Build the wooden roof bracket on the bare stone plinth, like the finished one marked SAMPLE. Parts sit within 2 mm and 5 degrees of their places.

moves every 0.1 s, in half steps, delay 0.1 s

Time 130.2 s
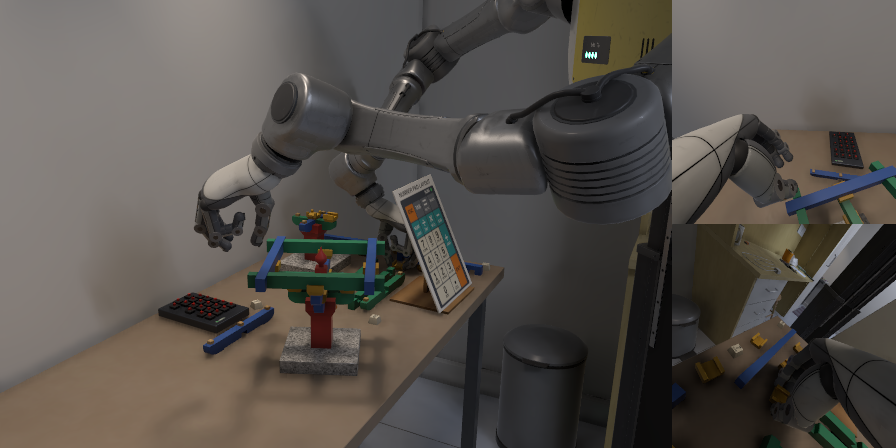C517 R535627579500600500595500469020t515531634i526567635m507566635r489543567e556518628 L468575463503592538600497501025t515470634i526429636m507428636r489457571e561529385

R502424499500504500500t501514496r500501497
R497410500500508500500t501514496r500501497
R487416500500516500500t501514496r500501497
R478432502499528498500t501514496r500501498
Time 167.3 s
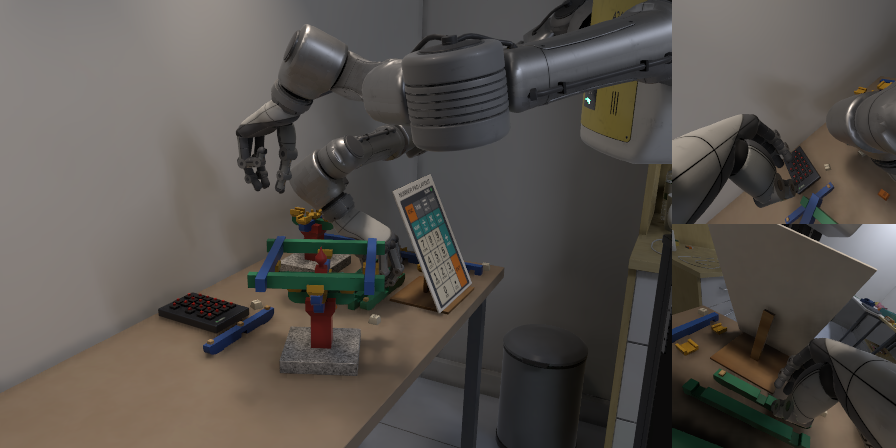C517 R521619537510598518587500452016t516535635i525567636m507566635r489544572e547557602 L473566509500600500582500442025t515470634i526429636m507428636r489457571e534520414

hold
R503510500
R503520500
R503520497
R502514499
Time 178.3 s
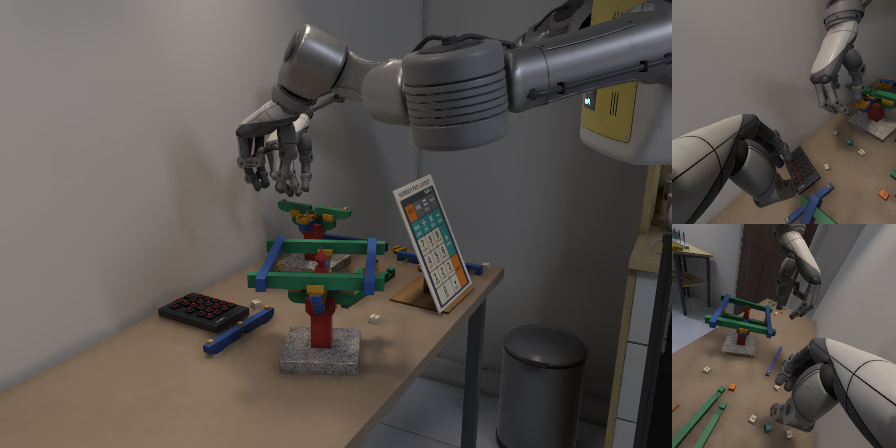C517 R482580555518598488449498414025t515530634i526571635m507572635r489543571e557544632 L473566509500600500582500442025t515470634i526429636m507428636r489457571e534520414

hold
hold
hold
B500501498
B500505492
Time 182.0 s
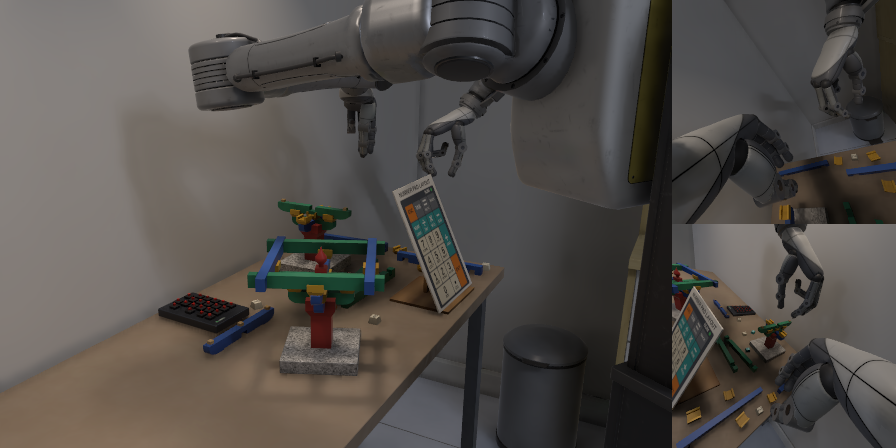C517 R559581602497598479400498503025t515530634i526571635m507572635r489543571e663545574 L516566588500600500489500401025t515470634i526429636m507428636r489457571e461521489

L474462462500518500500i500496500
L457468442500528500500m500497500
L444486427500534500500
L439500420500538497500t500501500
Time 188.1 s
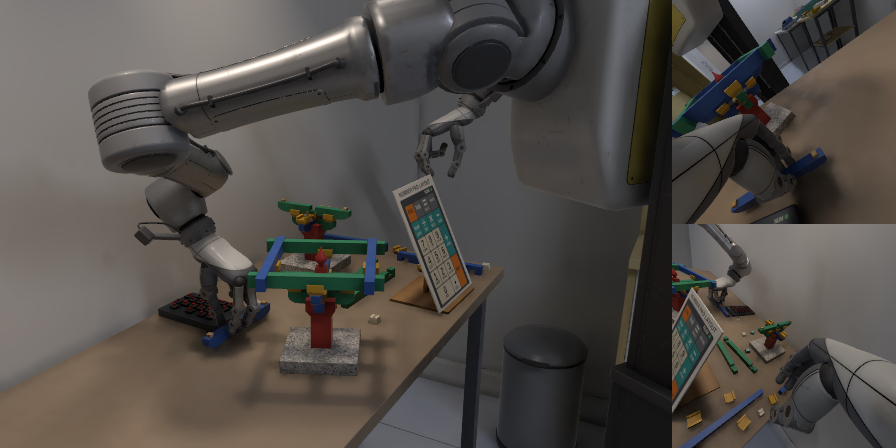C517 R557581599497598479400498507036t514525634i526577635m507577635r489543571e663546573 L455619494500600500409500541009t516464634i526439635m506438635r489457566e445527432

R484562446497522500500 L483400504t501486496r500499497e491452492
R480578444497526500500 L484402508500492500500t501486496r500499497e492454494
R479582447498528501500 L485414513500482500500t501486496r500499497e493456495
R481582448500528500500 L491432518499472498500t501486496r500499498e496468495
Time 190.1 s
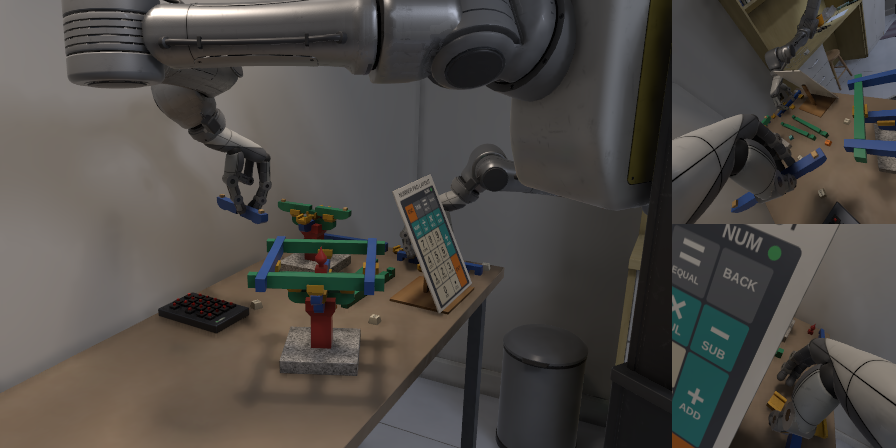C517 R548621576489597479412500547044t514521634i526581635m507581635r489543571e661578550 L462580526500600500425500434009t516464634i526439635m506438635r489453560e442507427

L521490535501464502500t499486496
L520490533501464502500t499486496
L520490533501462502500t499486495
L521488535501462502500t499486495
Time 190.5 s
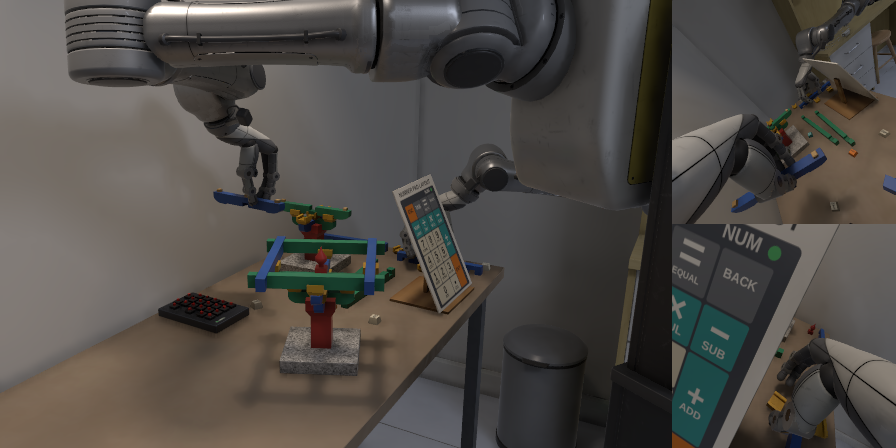C517 R548621576489597479412500547044t514521634i526581635m507581635r489543571e661578550 L466577535500600500450500414009t516464634i526439635m506438635r489453560e442507429

L521488535501464502500t499486495
L519488536501464502500t499486496
L519490536501462502500t499486496
L521490535501462502500t499486496
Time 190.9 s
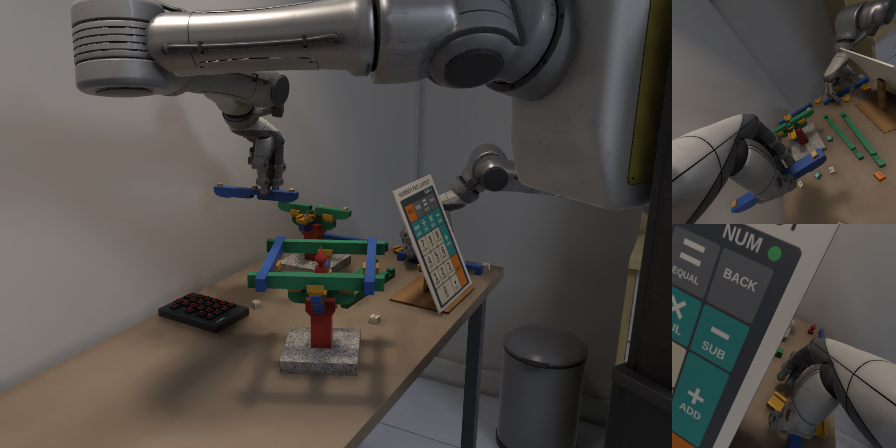C517 R548621576489597479412500547044t514521634i526581635m507581635r489543571e661578550 L470575543499600500475500403009t516464634i526439635m506438635r489453560e442511434

L520490533501462502500t499486496
L518488534501462502500t499486496
L519488536501462502500t499486496
L521488537501462502500t499485496
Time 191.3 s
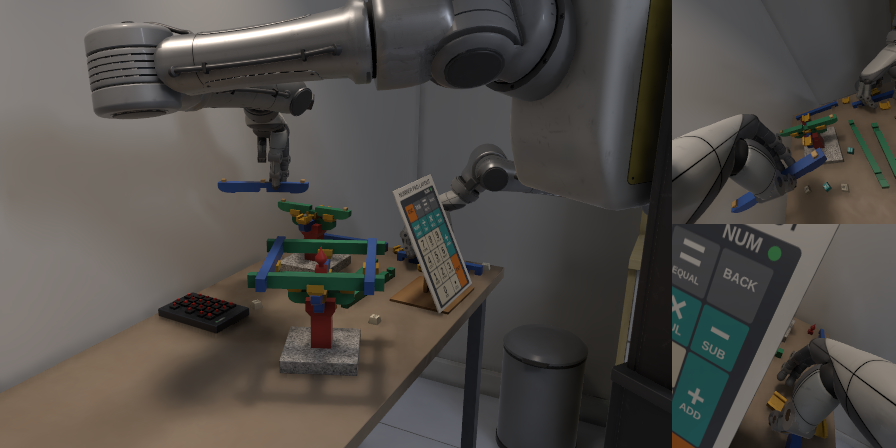C517 R548621576489597479412500547044t514521634i526581635m507581635r489543571e661578550 L473573551498600500504500400009t516464634i526439635m506438635r489453560e443518442

L522488536501462502500t499485495
L521488535501464502500t499486495
L519488536501464502500t498486495
L521488537500462503500t498486496
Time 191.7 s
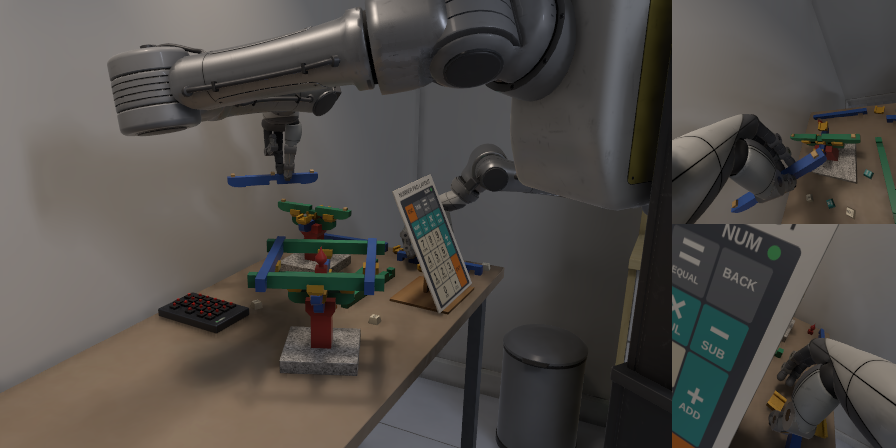C517 R548621576489597479412500547044t514521634i526581635m507581635r489543571e661578550 L477571558498600501528501404009t516464634i526439635m506438635r489453560e445523450

L521488537500462503500t498486496
L522488539500464503500t498486496e526508575
L522488539500464500500t498485495
L522488539500462500500t498485495
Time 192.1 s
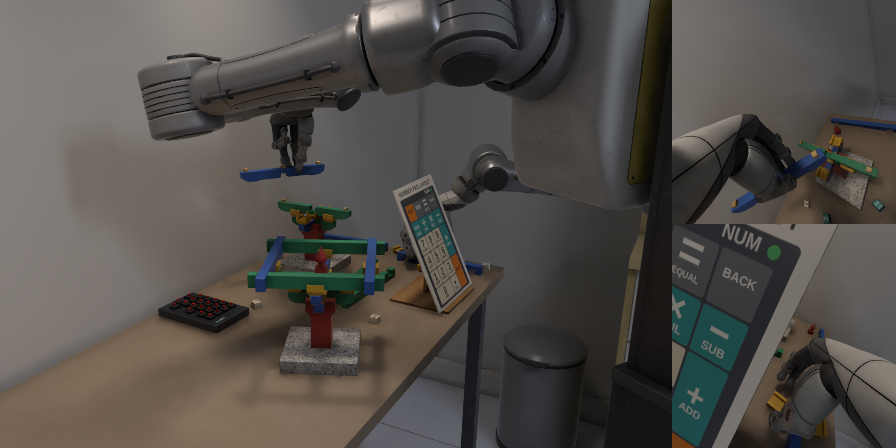C517 R548621576489597479412500547044t514521634i526581635m507581635r489543571e661578550 L481569567497600500553501415009t516464634i526439635m506438635r489453560e450527465

L522488539498462501500t498485495
L522488542500464503500t498486496
L523492543500464503500t498486496
L523498543500462503500t498486496
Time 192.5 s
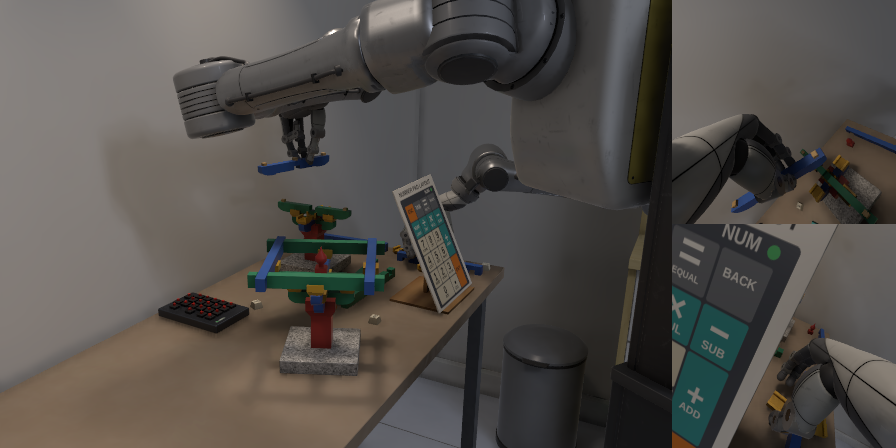C517 R548621576489597479412500547044t514521634i526581635m507581635r489543571e661578550 L485567577498600498577501437009t516464634i526439635m506438635r489453560e460529485

L523506543501462502500t498485495
L522518542500464500500t498485495
L519532536498466501500t498485495
L515560524500478503500t498486495e545524536
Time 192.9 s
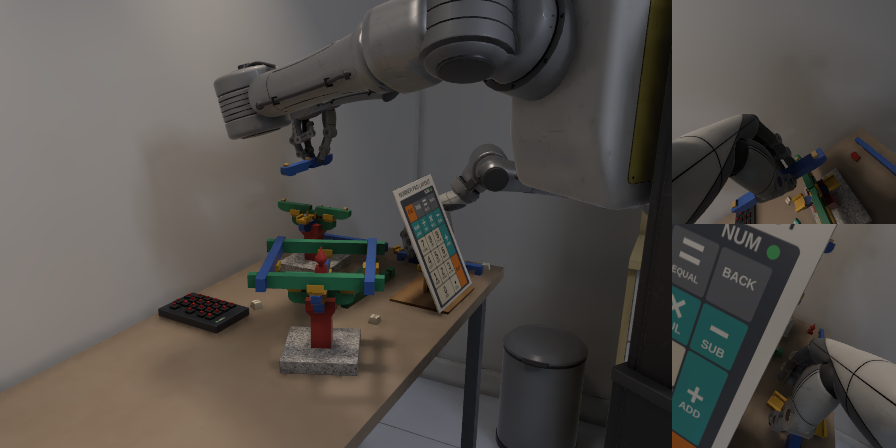C517 R548621576489597479412500547044t514521634i526581635m507581635r489543571e661578550 L490571586498600497592501460009t516464634i526439635m506438635r489453560e473532499

L509582514501490502500t497486495e529532513
L503576503t497486496
L499558498t497486496
L499530496t497486496
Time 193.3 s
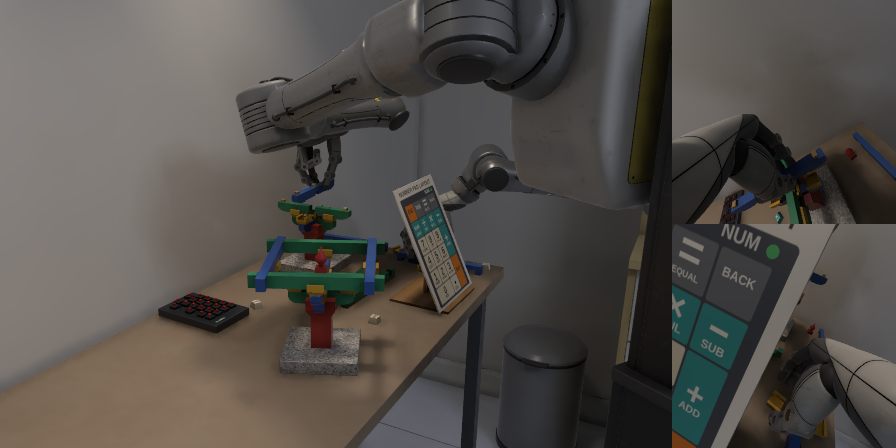C517 R548621576489597479412500547044t514521634i526581635m507581635r489543571e661578550 L491587589498600497594501465009t516464634i526439635m506438635r489453560e477539500

Lt497485495m500506497
Lt497485495
Lt497485495
Lt497486495
Lt497486495
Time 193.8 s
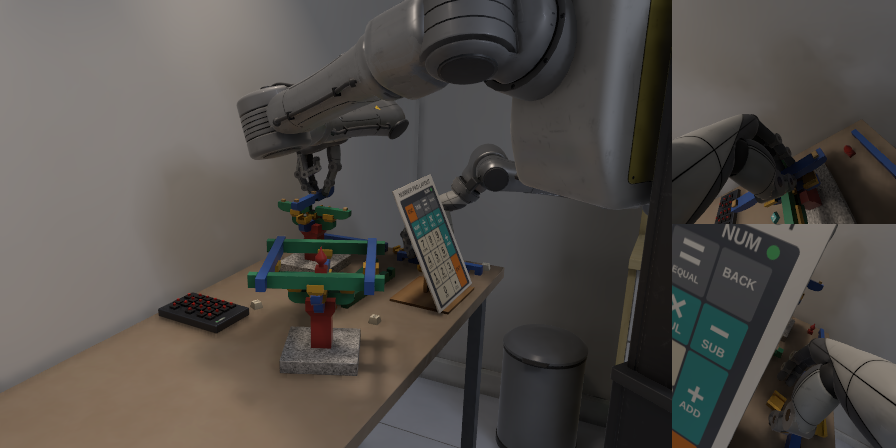C517 R548621576489597479412500547044t514521634i526581635m507581635r489543571e661578550 L491588588498600497593501464009t516464634i526439635m507438635r489453560e477540499

Lt497486495
L500498497t497486495
Lt497486495
Lt497486496i498507498
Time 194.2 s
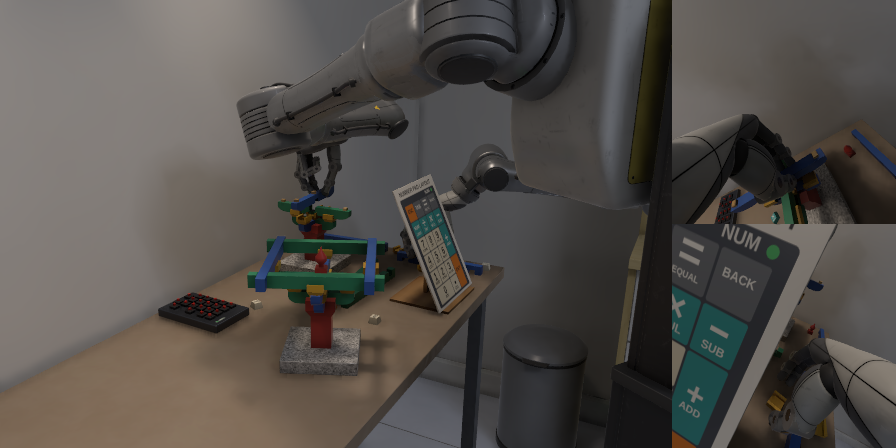C517 R548621576489597479412500547044t514521634i526581635m507581635r489543571e661578550 L491588588498600497593501464009t516464634i526439635m507438635r489453560e477540499

Lt497486496
Lt497486496
R502504499t501504500i500496500m500497500 L500502497502504499500t497485495
R502516499t501506500i500495500m500496500 L502508496503510497500t496486495
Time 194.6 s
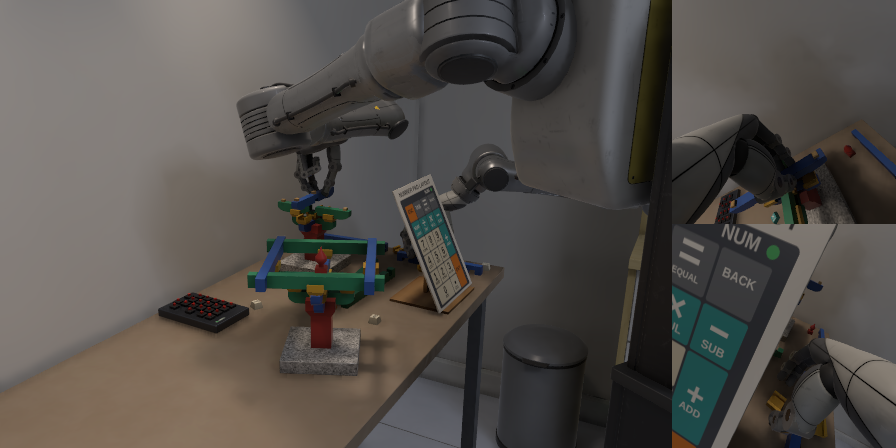C517 R548621576489597479412500547044t514521634i526581635m507581635r489543571e661578550 L491588588498600497593501464009t516464634i526439636m507438635r489453560e477540499

R500522497i500495500m500496500 L502508496502512499500t496486495
R500520497t501504500i500495500m500496500 Lt496486495
R502514499t500503500i500495500m500496500 Lt496486495
R502506499500500503500t500503500i500495500m500496500 Lt496486495
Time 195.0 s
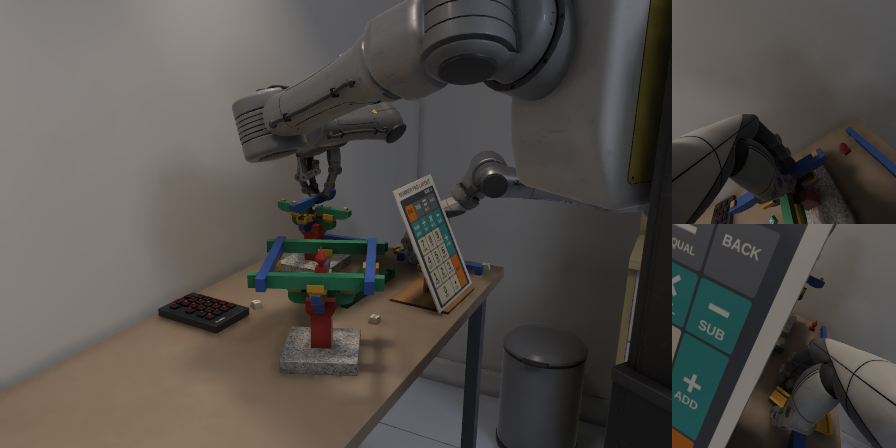C517 R549626577489597479412500547032t515527634i526574635m507576635r489543571e661579548 L491590588498600498591501458009t516464634i526439636m507438635r489453560e475541497

Rt500503500i500495500m500496500 Lt496486496
R500498497500500500500t501503500i500495500m500496500 Lt496486496
Rt501504500i500495500m500496500 Lt496486496
Rt500501500m500496500 Lt496486495
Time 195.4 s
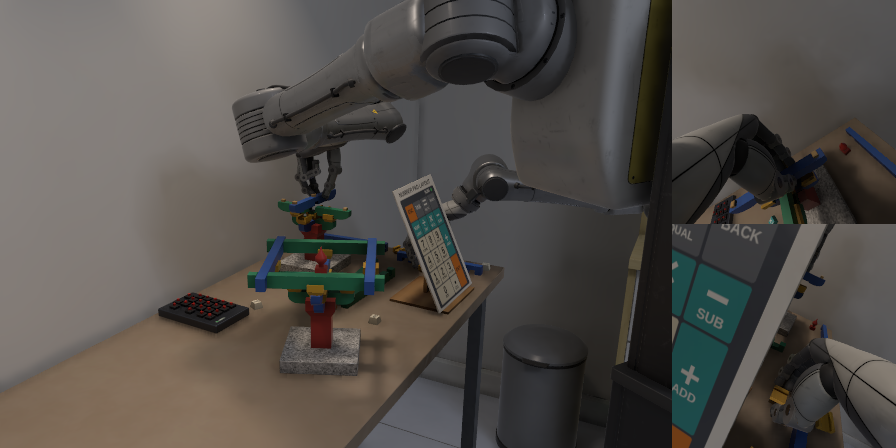C517 R549627577488597479412500547024t515530634i526568636m507571635r489543571e661579548 L491590588498600498591501458009t516464634i526439636m507438635r489453560e475541497

Rt500499500i499500499m500496500 Lt496486495
Rm500495500 Lt496486495
Rt500502500i499498500m499500500 Lt496486495
Rt501509498i500495499m499499499r500500499 Lt495486496
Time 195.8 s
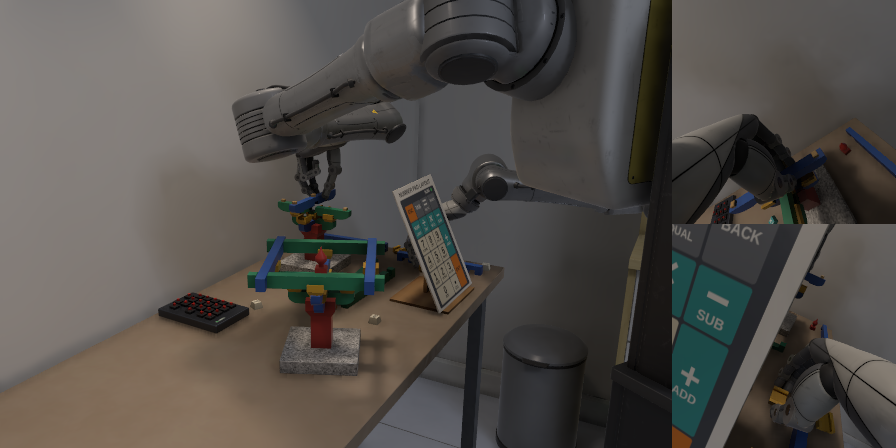C517 R549627577489597479412500547023t515529634i526568635m507567635r489543571e661579548 L491590588498600498591501458009t516464634i526439636m507438635r489453560e475541497

Rt501515497i499492499m499497498r500500497 Lt495486496
Rt501516496i499492498m500494498 L500498497503500500500t495486496
Rt501515496m500494498r500500497 L500498497506502501500t495486495
Rt501514496i499491497r500500497 L500500497507502502500t495486495
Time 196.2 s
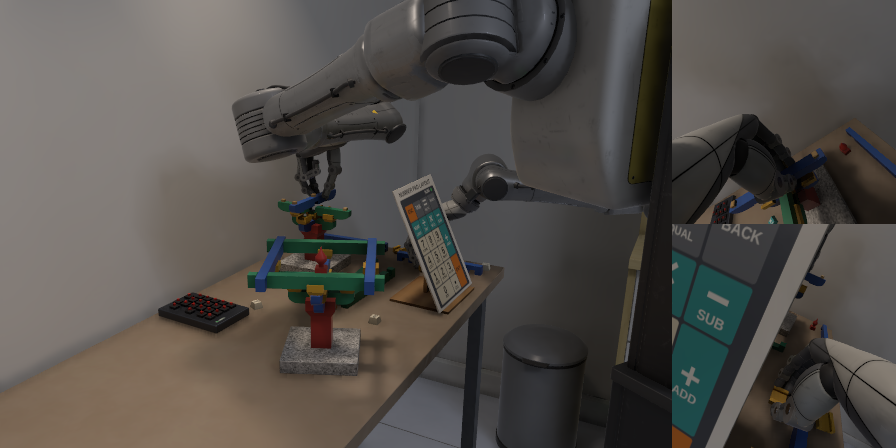C517 R549627577489597479412500547020t515531634i526566636m506568635r489543568e661579548 L491590588498600499591501458009t516464634i526439636m507438635r489453560e475541497

Rt501514496m500494497r500500497 L500504497t495486495
Rt501514496r500500497 L500508497t495486495
Rt501515496r500501497 L502508499t495486495
Rt501515496r500501497 L502510499t495486496
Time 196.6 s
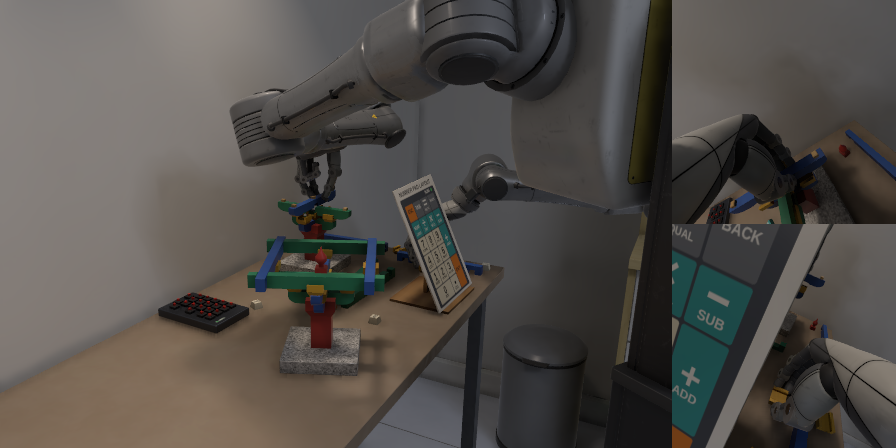C517 R549627577489597479412500547019t515531634i526566636m507567635r489543564e661579548 L491591588497600502591503458009t516464634i526439636m507438635r489453560e475542496

Rt501515496m499494498 L500510497t495486496
Rt501515496r500501498 L500510497t495486496
Rt501515496 L500510497t495486495
Rt501515496r500501499 L500508497t495486495
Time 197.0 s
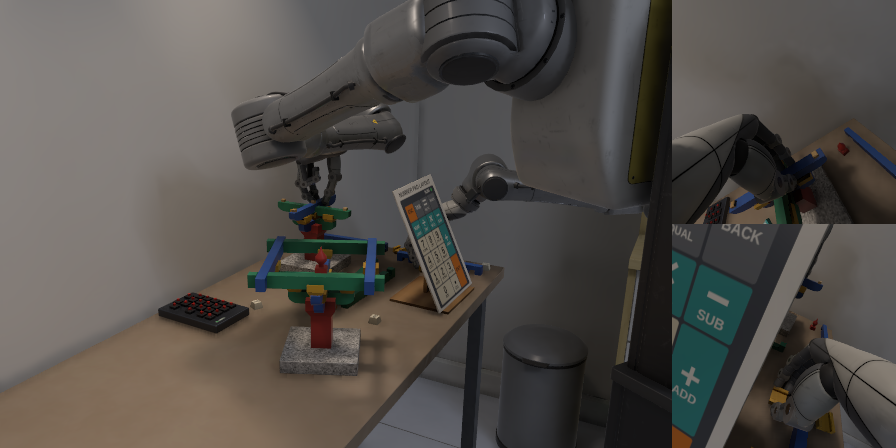C517 R549627577489597479412500547019t515531634i526566636m507567635r489545562e661579548 L491593588497600502591503458009t516464634i526439636m507438635r489453560e475543496

Rt501515496r500502499 Lt495486495
Rt501515496 L500500497500498500500t495486496
Rt501515496 Lt495486496
Rt501515496 Lt495486496
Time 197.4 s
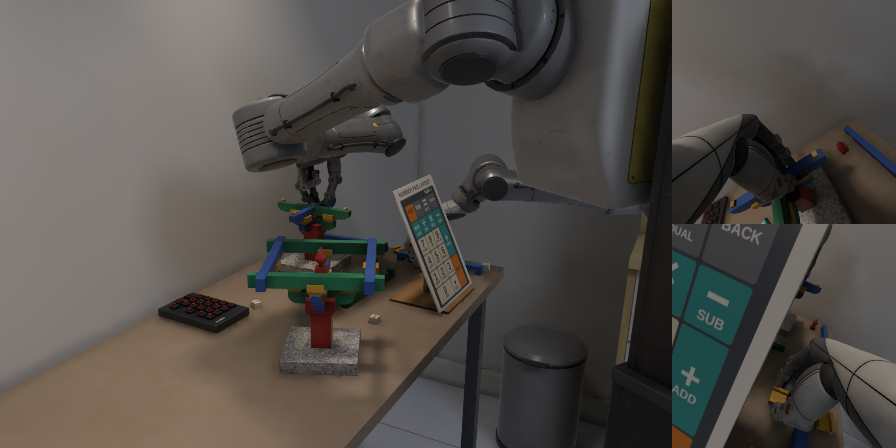C517 R549627576489597479412500547019t515531634i526566636m506567635r489547560e661579548 L491595588497600502591503458009t516464634i526439636m507438635r489453560e476544496

Rt501515496 Lt495486495
Rt501515496 Lt495486495
Rt501515496i498491497 Lt497493498i499504499m500503499
Rt501515496m500495498 Lt500500501i500501500m500501500
Rt501515496 Lt500501500i500499500m500499500
Rt501515496
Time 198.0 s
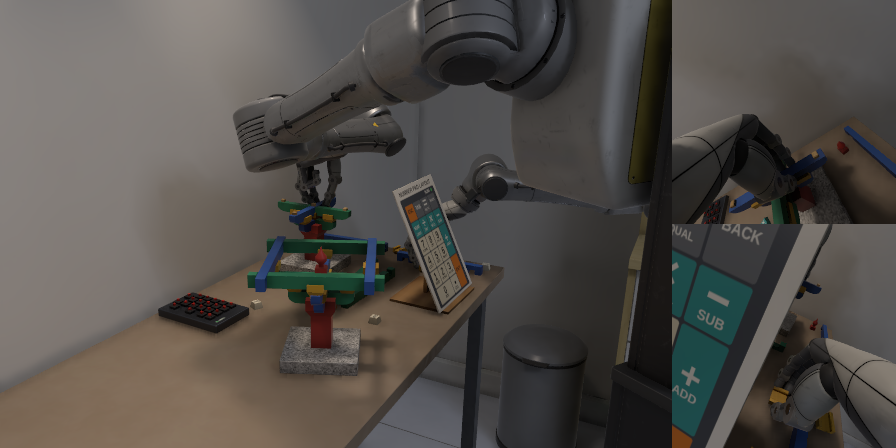C517 R549627577489597479412500547020t515531634i526566636m507567635r489547560e661579548 L491595588497600502591503458012t516466634i526438636m507437635r489453560e476544496

Rt501515496 Lt500500499i500498500m500499500
Rt501515496 Lt500501500m500498500
Rt501515496 Lt499505500i500495500m500494500
Rt501515496 Lt499507500i500491500m500493500r500502505
Rt501515496 Lt499505500i500492499
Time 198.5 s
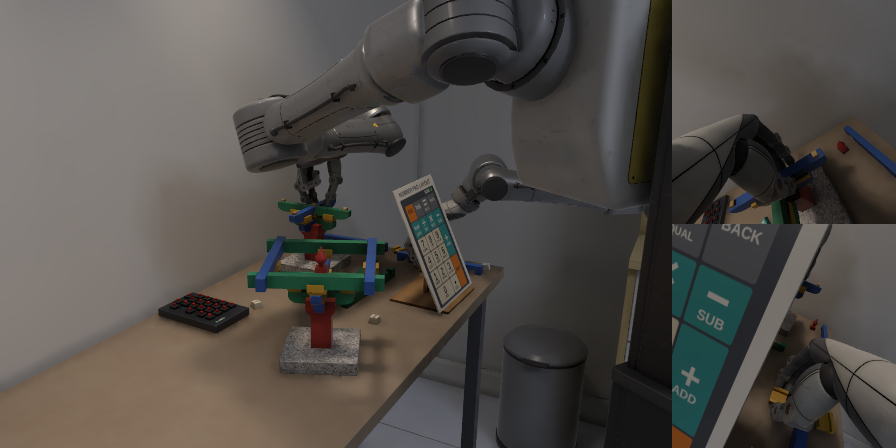C517 R549627577489597479412500547020t515531634i526566636m507567635r489547560e661579548 L491595588497600502591503458022t515470634i526433636m507431635r489454561e476544496

Rt501515496 Lt500501500m500497500r500501506
Rt501515496 Lt500498500r500501506
Rt501515496 Lr500501505
Rt500515496 Lr500501504
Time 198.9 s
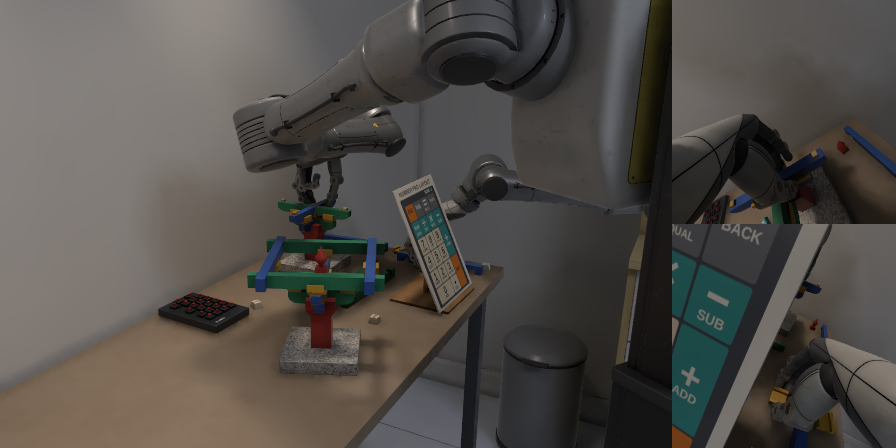C517 R549627577489597479412500547020t515531634i526566636m507567635r489547560e661579548 L491595588497600502591503458026t515471634i526428635m507429635r489456569e476544496

R500494497t500515496
R500478497t500515496
R500452500t500515496
R497426500t500515496 L501480494e495486504
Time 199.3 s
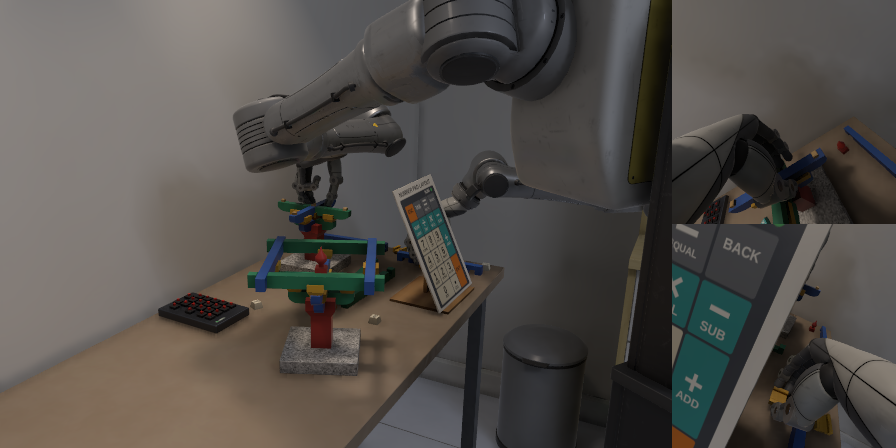C517 R549624576488597479412500547020t515531634i526566636m507567635r489547560e661579548 L491595588497600502591503458026t515470634i526428635m507429635r489456571e476544496

R493408501t500515496 L499452493500502500500e487472503
R478404502t500515496 L485436476500504500500
R455410506t500515496 L465440446500508500500i500501500
R435424509t500515496 L447456420499510498500
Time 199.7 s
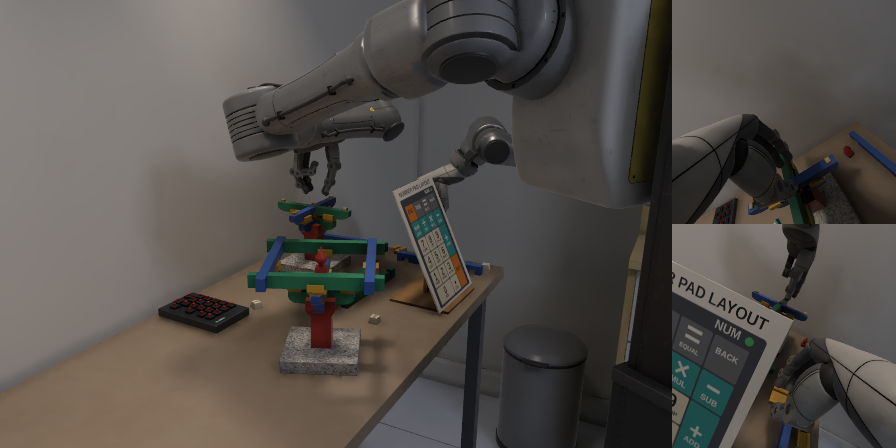C517 R545605577488597479412500547020t515531634i526566636m507567635r489547560e659573555 L489585585497600502590504457026t515470634i526428635m507429635r489456571e472540494

R418438514499502498500t500515496 L438470409499512498500e430480412
R411450514t500515496 L436482407499514498500e434478404
R406458515t500515496 L438486409497514497500e440478399
R407464517t500515496 L439486408496514498500e447476396
